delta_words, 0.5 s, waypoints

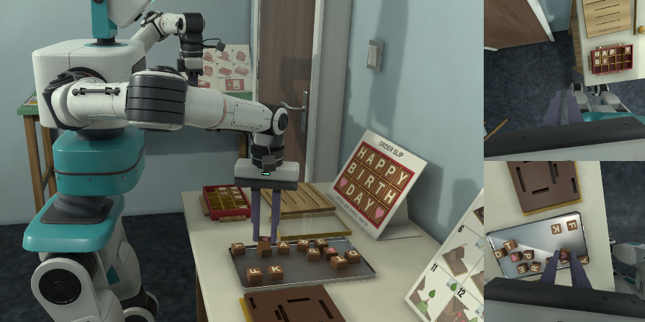R 57 495 944, 0 100 0, -99 0 17, 26. L -142 344 1454, 0 100 0, 20 0 -98, 14. Base. Camera 562, 0 33 95, 100 -2 0

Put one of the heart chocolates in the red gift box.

R left 69 away 176 ccw 10 close 3 L right 0 tipaway 0 B500500500
